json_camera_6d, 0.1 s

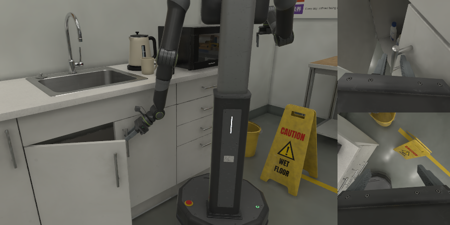R 661 -458 1765, 11 88 45, 98 -4 -17, 110. L -220 129 1387, -77 64 7, -19 -34 92, 30. Camera 1246, -1 -94 -35
{"right": {"position": [0.661, -0.458, 1.765], "rotation": [0.133, -0.467, 0.874, 0.984, -0.040, -0.171], "gripper": 0.110}, "left": {"position": [-0.220, 0.129, 1.387], "rotation": [-0.609, -0.694, -0.385, -0.195, -0.340, 0.920], "gripper": 0.030}}

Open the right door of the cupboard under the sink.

{"right": {"position": [0.661, -0.458, 1.765], "rotation": [0.133, -0.467, 0.874, 0.984, -0.041, -0.171], "gripper": 0.110}, "left": {"position": [-0.227, 0.130, 1.386], "rotation": [-0.610, -0.694, -0.384, -0.195, -0.338, 0.921], "gripper": 0.030}}
